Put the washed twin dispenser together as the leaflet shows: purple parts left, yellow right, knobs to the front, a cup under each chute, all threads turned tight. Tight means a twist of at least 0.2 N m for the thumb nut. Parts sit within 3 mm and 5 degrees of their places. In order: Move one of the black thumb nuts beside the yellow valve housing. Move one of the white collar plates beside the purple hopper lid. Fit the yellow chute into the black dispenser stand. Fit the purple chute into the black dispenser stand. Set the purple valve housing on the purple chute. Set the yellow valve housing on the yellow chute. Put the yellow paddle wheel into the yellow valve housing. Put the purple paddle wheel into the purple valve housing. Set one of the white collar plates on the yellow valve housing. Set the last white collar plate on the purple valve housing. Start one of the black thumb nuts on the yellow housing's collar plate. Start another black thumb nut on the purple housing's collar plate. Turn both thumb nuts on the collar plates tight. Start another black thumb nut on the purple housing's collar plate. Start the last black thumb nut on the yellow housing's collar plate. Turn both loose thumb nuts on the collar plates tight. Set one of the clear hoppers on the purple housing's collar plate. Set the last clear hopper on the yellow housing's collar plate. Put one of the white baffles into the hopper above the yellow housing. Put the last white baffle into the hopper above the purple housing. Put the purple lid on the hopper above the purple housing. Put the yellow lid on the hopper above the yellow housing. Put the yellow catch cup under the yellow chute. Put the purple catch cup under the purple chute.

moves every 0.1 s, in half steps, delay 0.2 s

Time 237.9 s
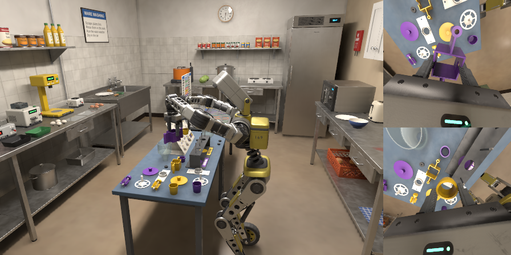C519 R486654676500600500587500550049e530615733 L471638611500600500572500431060e509597552

R516550602500498500500
R524550608
R531550609
R540548608
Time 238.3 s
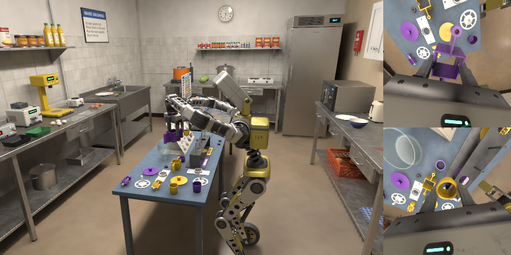C519 R489664696500600500586500550049e541623748 L470638611500600500572500431060e509597552

R548546604501498498500
R556544600
R569540593e601514547
R578536585500498500500e609510540
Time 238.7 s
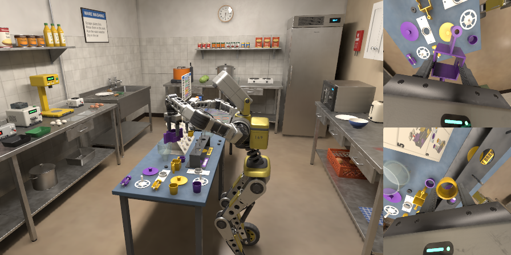C519 R498674719500600500586500551049e560629762 L471638611500600500572500431060e509597552

R580530566
R574528546
R554526525
R531522512
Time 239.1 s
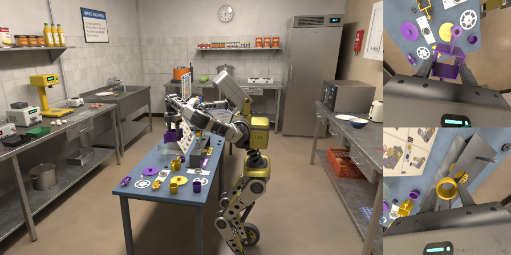C519 R515682736500600500585501552049e582631768 L471638611500600499572500431060e509597552

R515514504
hold
hold
hold
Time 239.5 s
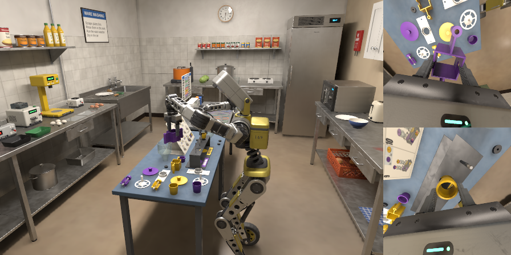C519 R521686739500600500585500552049e587632769 L471638611500600499572500431060e509597552

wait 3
R497510500
R497522500
R498528499
R500530500
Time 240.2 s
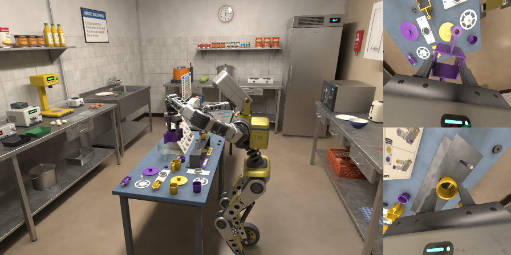C519 R521688739500600500585500552049e586633769 L471638611500600499572500431060e509597552

R500532500
R502532501
R500520500
hold
